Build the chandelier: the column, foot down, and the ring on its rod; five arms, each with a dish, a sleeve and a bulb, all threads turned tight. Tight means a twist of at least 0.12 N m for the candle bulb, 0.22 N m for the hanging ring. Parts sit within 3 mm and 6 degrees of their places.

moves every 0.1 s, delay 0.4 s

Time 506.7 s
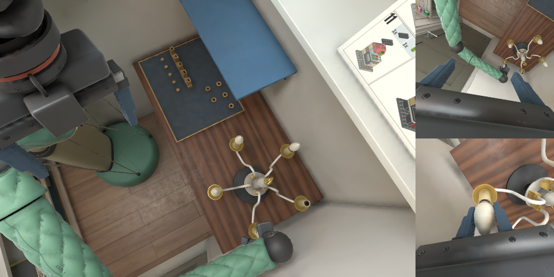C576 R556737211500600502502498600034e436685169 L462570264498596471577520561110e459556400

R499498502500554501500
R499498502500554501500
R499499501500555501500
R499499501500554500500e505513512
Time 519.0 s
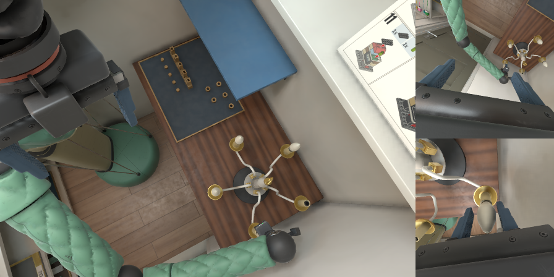C576 R559730214500600502556501417046e439699180 L462570264498596471577520561110e459556400

R469506547500480500500e497510505
R465513550500478500500e495513505
R465516548500477500500e496513506
R466518548500477500500e496513507
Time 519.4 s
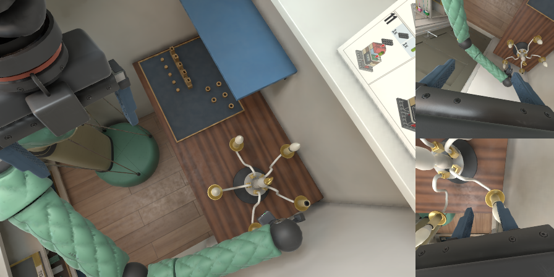C576 R556723226501600501569501428046e440699181 L463570264498596471577520561110e459556400

R467519548501477500500
R466520549501477500500
R466520550502476499500
R470518549504478497500
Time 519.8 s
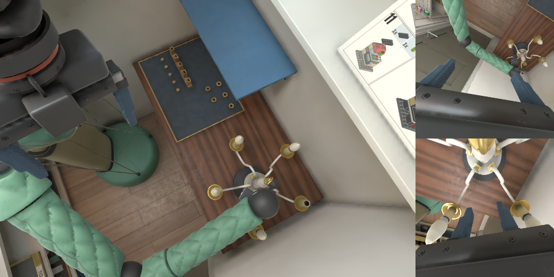C576 R540731250501600501592500460046e437704182 L462570264498596471577520561110e459556400

R472518551506479496500e497516511
R473519553508480495500e497517513
R476518555510481494500e496520516
R481517557511485493500e496522520
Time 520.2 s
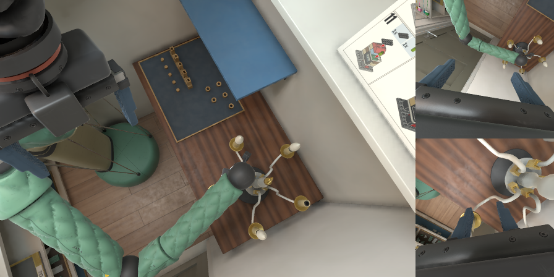C576 R526740272502600504600498495046e434710185 L463570264498596471577520561110e459556400

R485517560511488493500e497524524
R490516561512492493500e497527528
R494514561513497494500e496528531
R498513562514499494500e497528535
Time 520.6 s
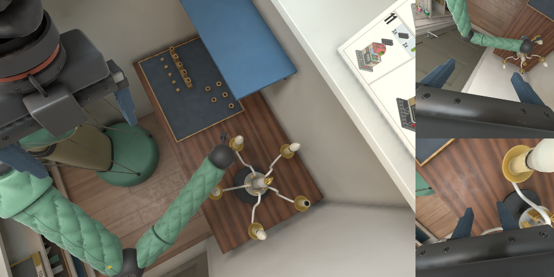C576 R516749296508598519597488522046e432719191 L462570264498596471577520561110e459556400

R502512562514500494500e498527538
R507511561513501494500e500526541
R511510561513501495500e501523544
R515511561513500495500e502521546
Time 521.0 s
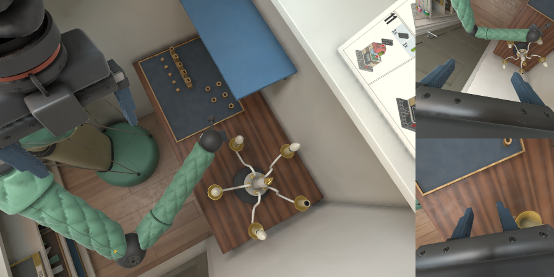C576 R514755321514592536593475526046e430731205 L463570264498596471577520561110e459556399

R518510559512500494500e504518546
R520510558511501495500e507515547
R522509558511501496500e509511549
R523509557509501496500e511507551
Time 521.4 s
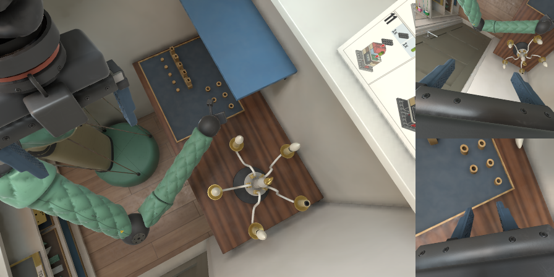C576 R519762351522580556591462519046e430741223 L462570264498596471577520561110e459556399

R525510556507500496500e514503553
R527511554505500497500e518498554
R528512553503501499500e521493556
R529513550e523488556
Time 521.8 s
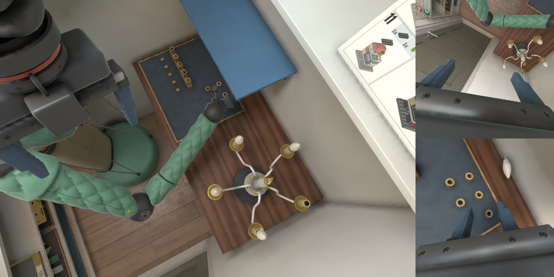C576 R529767377527569567588454512046e433746244 L463570264498596471577520561110e459556399

R530514549e524483557
R530515547500500499500e524479558
R529517543e523477557
R524516529500501500500e518479545
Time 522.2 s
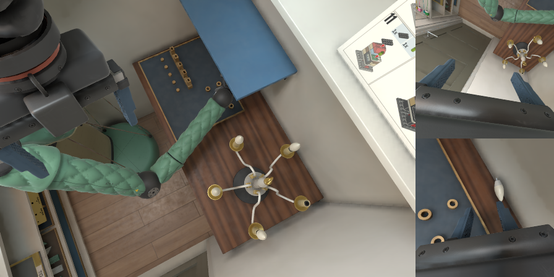C576 R541773400529565571587451509046e441745267 L463570264498596471577520561110e459556398

R517513516
R509507505
R502501500
hold
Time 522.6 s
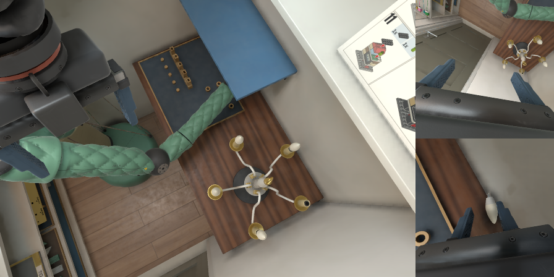C576 R552779417529564571587451510046e449737288 L463570264498596471577520561110e459556398

hold
hold
hold
R500499500
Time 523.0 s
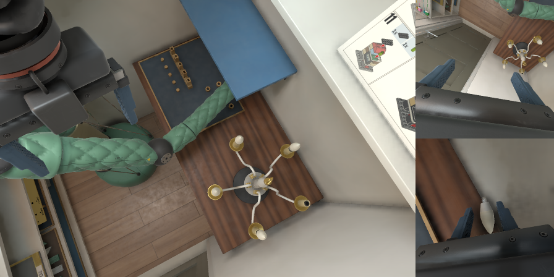C576 R556783420529564571587451509046e450735292 L462570264498596471577520561110e459555398

hold
hold
hold
R504506503499501500497
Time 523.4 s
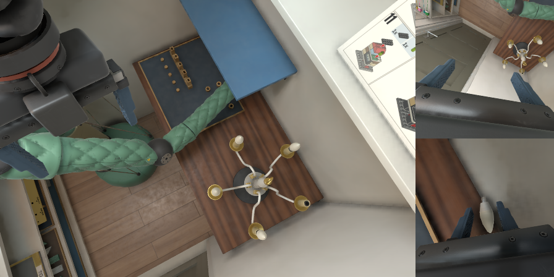C576 R556783420529564571587451509046e450735292 L462570264498596471577520561110e459556398

R510514506498502499500
R508518506
R504519503
R501516502
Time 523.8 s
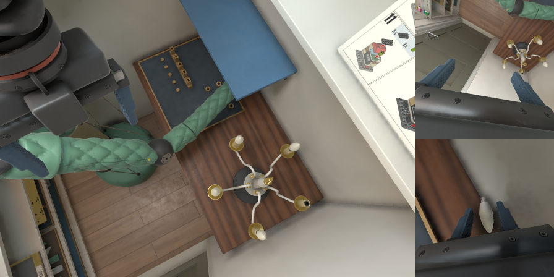C576 R558785421530565570587451509045e451735293 L462570264498596471577520561110e459556398

R499512501
R498506499499500500500
R498501499
hold
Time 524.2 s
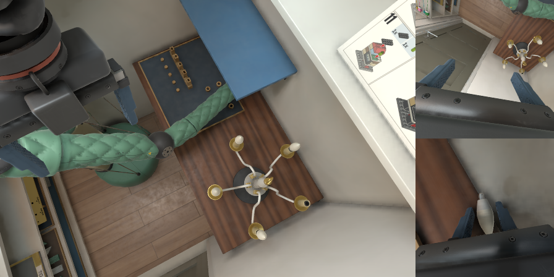C576 R561793422531565569587451508043e451732300 L463570264498596471577520561110e459556398

R498498499500500500487
hold
R499498500
hold
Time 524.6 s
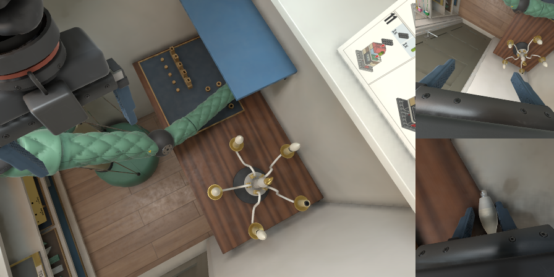C576 R560795422531566569587451509043e451732301 L462570264498596471577520561110e459555398

hold
hold
R497488499
R493477496e504499492
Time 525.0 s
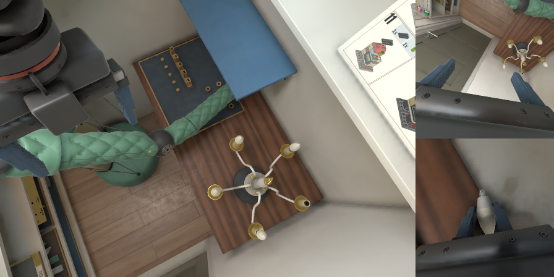C576 R561795422531566569587451509034e451732301 L462570264498596471577520561110e459556398

R482472488e498508476
R470472480e489517466
R462471472500501499500e482521459
R459470468e479521457
R459470465499502499500e479518458
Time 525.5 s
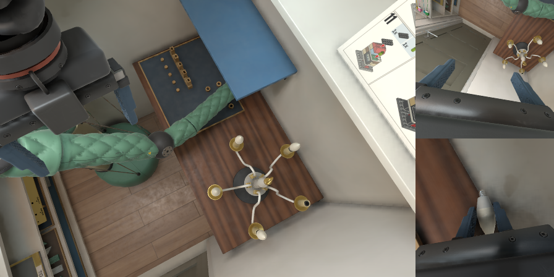C576 R559789421531566569587451509034e450735293 L463570264498596471577520561110e459556398

R462470463499503498500e479515459
R466469460499503497500e480512460
R470469459498503497500e482508461
R473468457498503498500e485505462
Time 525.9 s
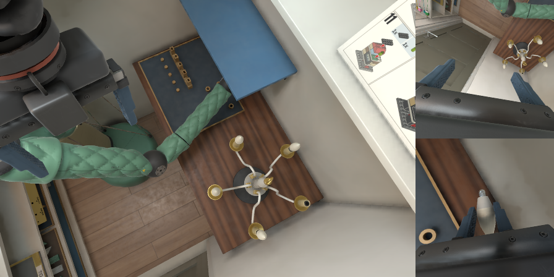C576 R540775406534566567586449507034e440746273 L462570264498596471577520561110e459556398

R476466455498504498500e486502462
R480466453498504497500e489499462
R484465452497504496500e492496462
R490465451496503495500e496492462
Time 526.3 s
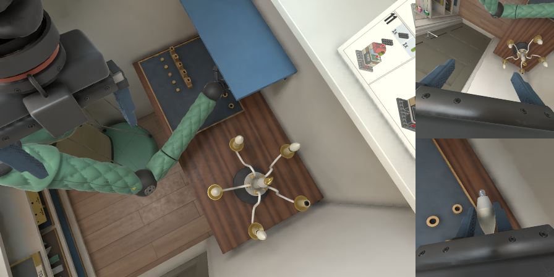C576 R526761387540566564584446504034e430750254 L462570264498596471577520561110e459556398

R494464450495501494500e500487459
R499465450493499492500e506481457
R503464448491496489500e510475452
R507466449489494488500e513470452
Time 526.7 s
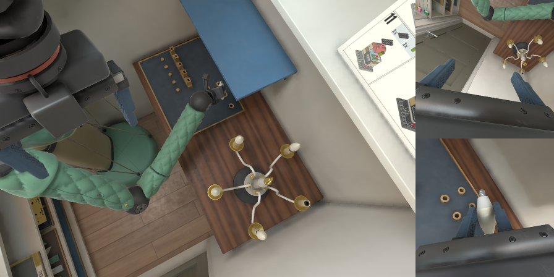C576 R519746365548566558581441501034e424749236 L462570264498596471577520561110e459556399

R511465449487493487500e514465452
R515466451486493486500e514462454
R519468452486492486500e513459455
R523468451484491486500e512457456
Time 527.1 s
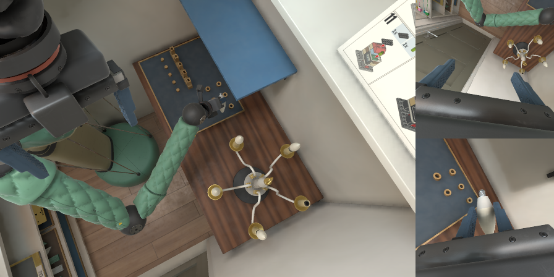C576 R520731342555565552570430513034e427739215 L463570264498596471577520561110e459556399

R526470453484491487500e511457462
R530472454483491486500e510457465
R533473454482490486500e509457468
R535475455481490487500e508459473
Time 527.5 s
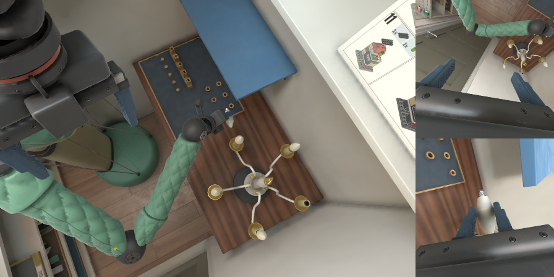C576 R529717320563564545551423538034e432721194 L463570264498596471577520561110e459556399

R537477457481491487500e508462479
R540478458480491487500
R542481459480491488500
R544483461480491489500
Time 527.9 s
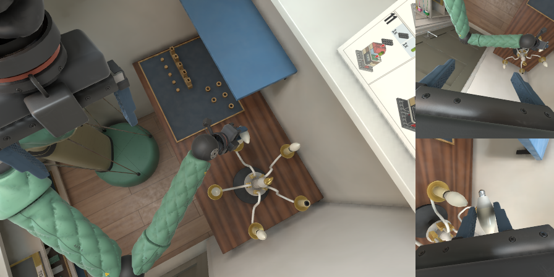C576 R541707302568562539531427561034e435703179 L463570264498596471577520561110e459556400

R545487464480491489500
R548490464480492490500
R549493465480493491500e517483505
R550498467481493491500e518486508
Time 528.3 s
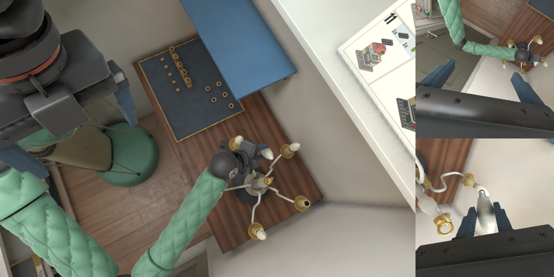C576 R563698280575559530506449586034e438688173 L462570264498596471577520561110e459556400

R549504469482494492500
R549511471483495492500
R546519473486497493500
R539531475491500495500
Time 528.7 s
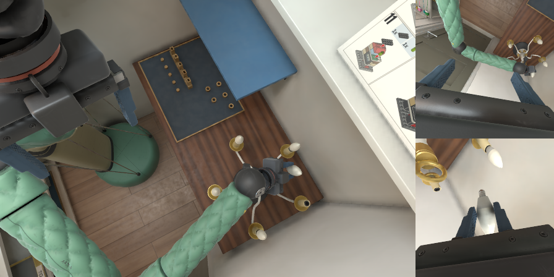C576 R582696266580556523491474596034e443680173 L463570264498596471577520561110e459556400

R529541477496503497500
R514547478498503498500e504518514
R500548478e497517507
R493537482e494514503
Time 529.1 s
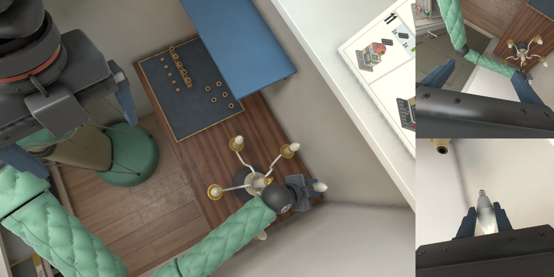C576 R606705251584552515483499599034e450681179 L463570264498596471577520561110e459556400

R491526487e496511503
R493511494e501506504
Re504503506
hold
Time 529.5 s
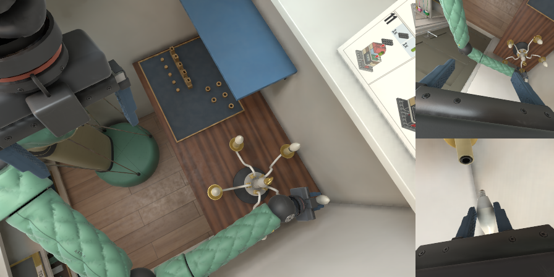C576 R610725241586550512486501599034e447687180 L463570264498596471577520561110e458556400

hold
hold
R499498501500500499500
R497501501500500501500
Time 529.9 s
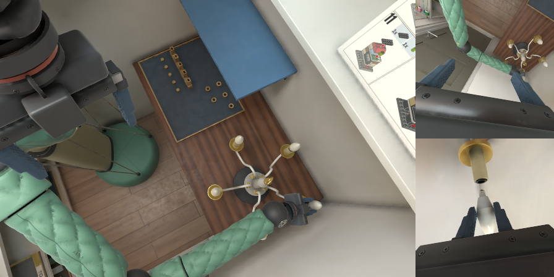C576 R608728239586550512486501599034e446689180 L462570264498596471577520561110e459556400

R495507501500500504500
R496510501500500504500
R497510502
R498507502
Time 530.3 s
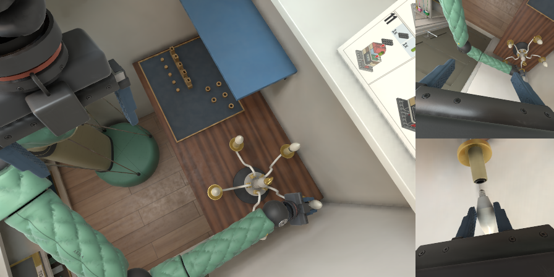C576 R609729239586550512486501599034e446689180 L463570264498596471577520561110e459556400

hold
hold
hold
hold
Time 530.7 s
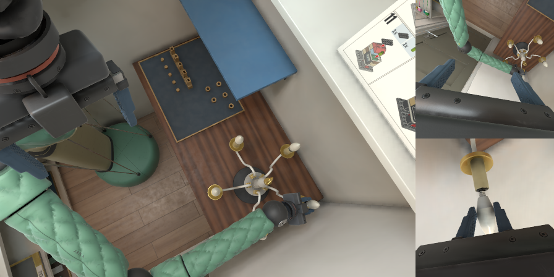C576 R607733239583554512486500599034e446689180 L462570264498596471577520561110e459556400

R498499501499500500512
hold
hold
hold
R499498501500500502500
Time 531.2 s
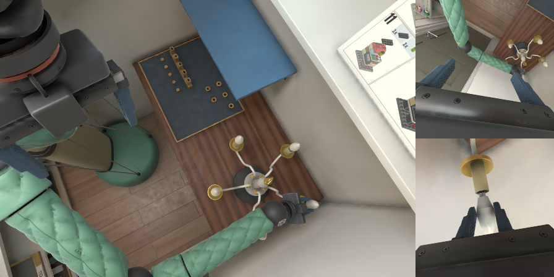C576 R608734239584554512486500599034e446689180 L462570264498596471577520561110e459556400

R499498501499500510500
R500497501497500518500
R500497501496500525500
R500499502496499528500
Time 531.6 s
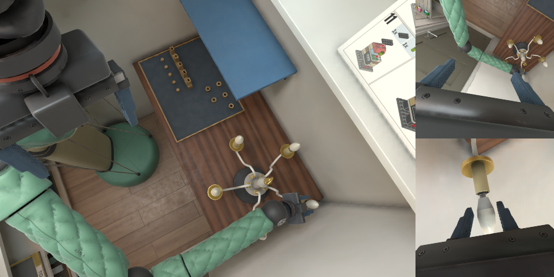C576 R608734239582556511486500599046e447689180 L463570264498596471577520561110e459556400

R500498503495494529500
R499499502494487528500
R498499502492477525500
R497499502491468521500
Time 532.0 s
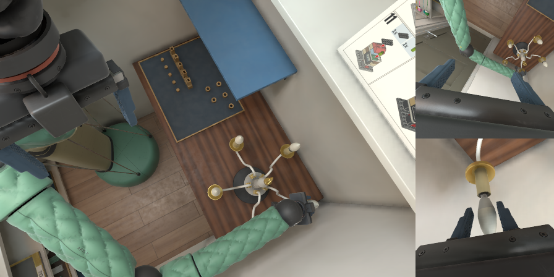C576 R608734239559580509485500599046e458679186 L462570264498596471577520561110e459556400

R496499501490462519500
R496500501487456518500e541480567
R497499501487453512500e534482560
R498496501492451504500
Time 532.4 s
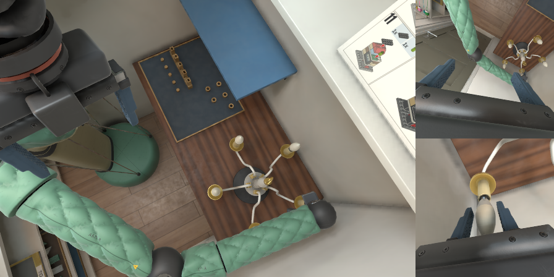C576 R608735240517598511446500584046e472672202 L463570264498596471577520561110e458556400

R497498499498456501500
R497498499500466500500
R498498500500479499483
hold
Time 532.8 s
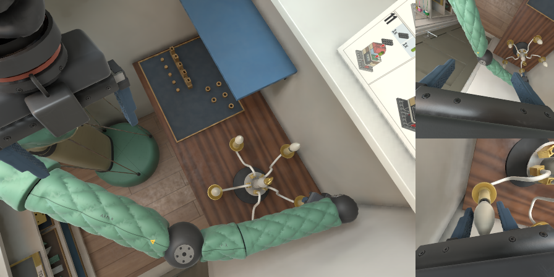C576 R608736240499600501404498529046e482665216 L463570264498596471577520561110e458555400

hold
R499498503499500500500
hold
hold
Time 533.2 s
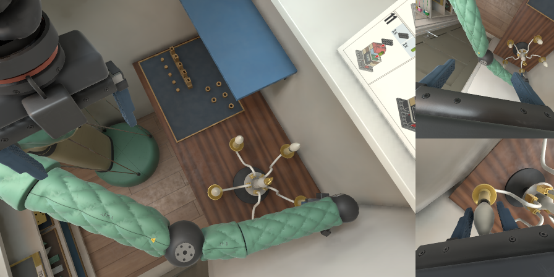C576 R608736239499600501400499503036e483665217 L462570263498596471577520561110e458555399

R497497500
hold
hold
hold
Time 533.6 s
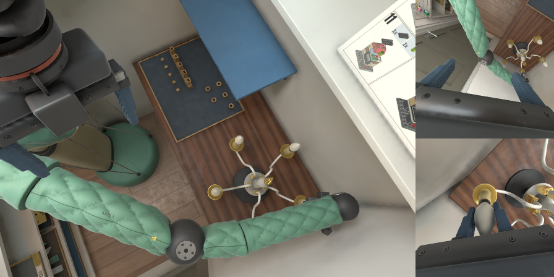C576 R608736240498600500400498503034e483665218 L463570264498596471577520561110e458556400

hold
hold
R498498502500522500500
R498498501500545500500e509501522
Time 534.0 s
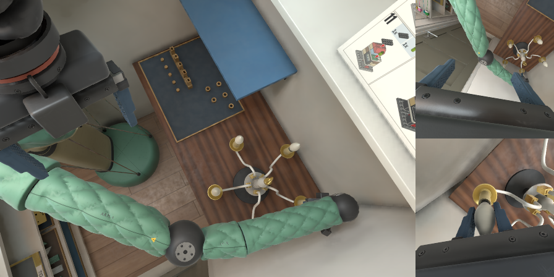C576 R608736239499600500400499503034e483665217 L462570263498596471577520561110e458555399

R498498500499553500500
R498497500499553500500
R498497501499553500500
R498497501499553500500e508501522
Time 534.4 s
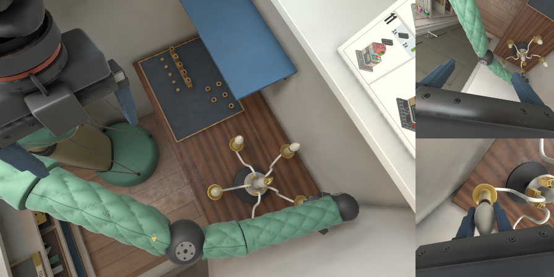C576 R608736240498600501407498536034e483665217 L463570264498596471577520561110e458556400

R498497500499553500500
R498497500499553500500
R499497501499553500500
R499497501499553500500e509500523
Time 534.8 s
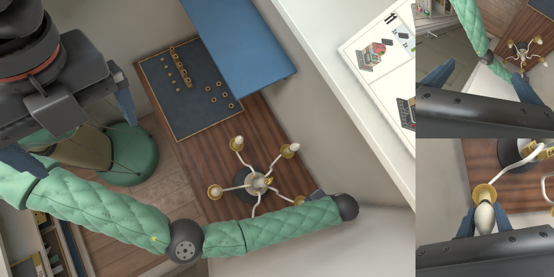C576 R608736240498600501462499593034e483667218 L462570264498596471577520561110e458556399

R499497500499554500500e508503524
R499497500499554500500e506517530
R498497500499554500500e506521532
R498499501499553500500
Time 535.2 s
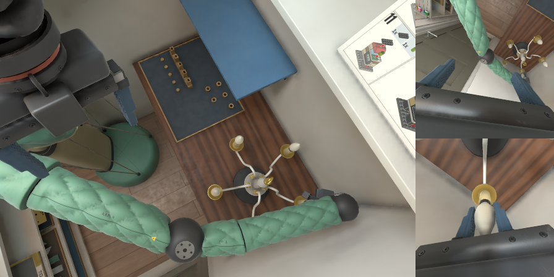C576 R608736240498600501540500592034e483668218 L462570264498596471577520561110e458556400

R498499501499553500500
R498498501499554500500
R497498501499554500500
R497498501499552500500
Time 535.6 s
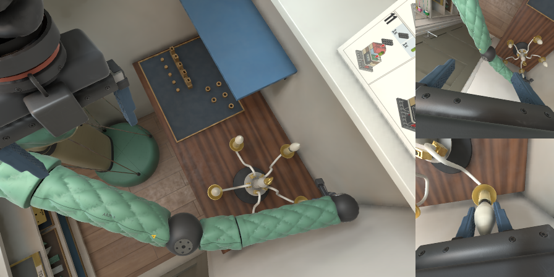C576 R608736240499600501597501524034e482676222 L463570264498596471577520561110e458555399

R498499501499552501500e510495523
R498499502500550501500
R497498501500537500500
R497498501499523500512
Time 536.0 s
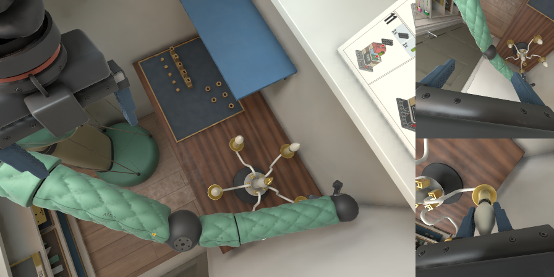C576 R608736239499600501589501455034e481679223 L462570264498596471577520561110e458555399

R497499501500511500500
hold
R498497501500500500500
R499496502500493500500
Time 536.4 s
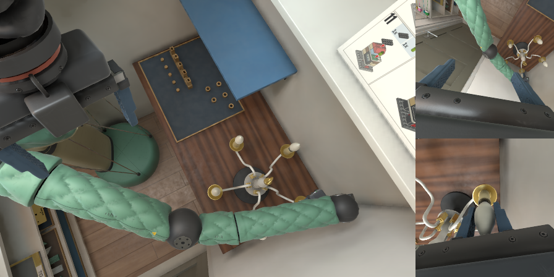C576 R608736239499600501548501412039e481680224 L463570264498596471577520561110e458556399

R498497502500472500500
R498498501500453499500
R498498500501445499500e510486513
R498497500501444500500
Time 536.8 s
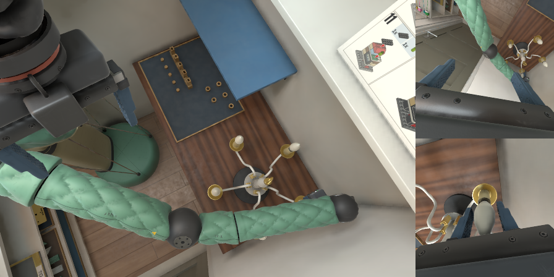C576 R608736239498600501551502414046e481680225 L462570264498596471577520561110e458556399

R498496500501445500500
R498498502501445500500
R498498502501446499500
R498497502501446499500e510488514
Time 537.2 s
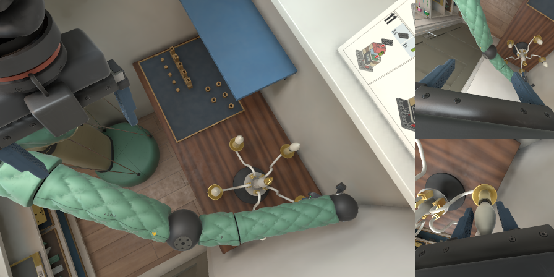C576 R608736239498600500599502485046e481678223 L462570264498596471577520561110e458555399

R498498501501446500500
R498496500501445500500
R497498501501445500500
R498497501501445499500
